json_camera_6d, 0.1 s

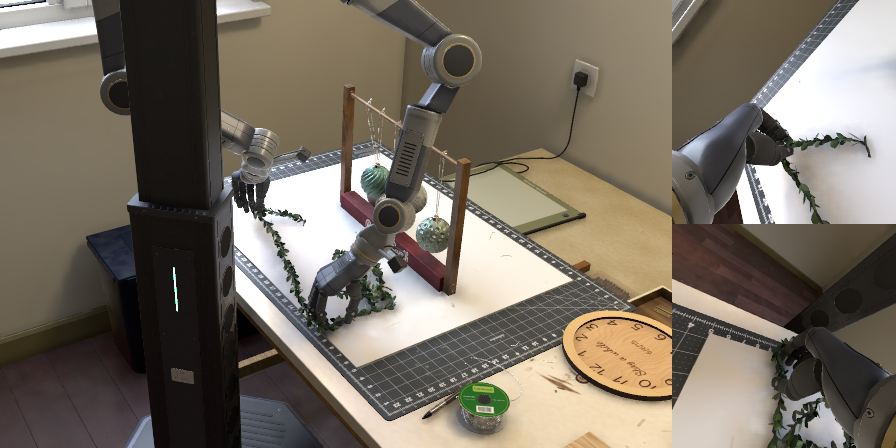R 2 185 1651, -1 86 52, -96 14 -24, 27, tips 15 26 125, 21 68 126, 4 68 125, -13 66 122, -28 67 110. L -181 -38 1993, -2 86 51, 29 50 -82, 0, tips 14 -40 125, 20 -55 126, 4 -51 125, -12 -47 122, -27 -49 109. Camera 1088, 3 -86 -51
{"right": {"position": [0.002, 0.185, 1.651], "rotation": [0.277, 0.497, -0.822, -0.961, 0.137, -0.241], "gripper": 0.027, "thumb": [0.015, 0.026, 0.125], "index": [0.021, 0.068, 0.126], "middle": [0.004, 0.068, 0.125], "ring": [-0.013, 0.066, 0.122], "little": [-0.028, 0.067, 0.110]}, "left": {"position": [-0.181, -0.038, 1.993], "rotation": [0.956, -0.130, 0.261, 0.291, 0.498, -0.817], "gripper": 0.000, "thumb": [0.014, -0.040, 0.125], "index": [0.020, -0.055, 0.126], "middle": [0.004, -0.051, 0.125], "ring": [-0.012, -0.047, 0.122], "little": [-0.027, -0.049, 0.109]}}

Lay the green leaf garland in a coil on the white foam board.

{"right": {"position": [0.004, 0.177, 1.650], "rotation": [0.218, 0.501, -0.837, -0.976, 0.090, -0.200], "gripper": 0.033, "thumb": [0.015, 0.022, 0.125], "index": [0.021, 0.071, 0.126], "middle": [0.004, 0.070, 0.125], "ring": [-0.013, 0.071, 0.121], "little": [-0.028, 0.073, 0.110]}, "left": {"position": [-0.182, -0.038, 1.994], "rotation": [0.945, -0.138, 0.297, 0.325, 0.492, -0.807], "gripper": 0.000, "thumb": [0.017, -0.065, 0.115], "index": [0.020, -0.040, 0.121], "middle": [0.005, -0.045, 0.122], "ring": [-0.012, -0.047, 0.122], "little": [-0.027, -0.049, 0.109]}}
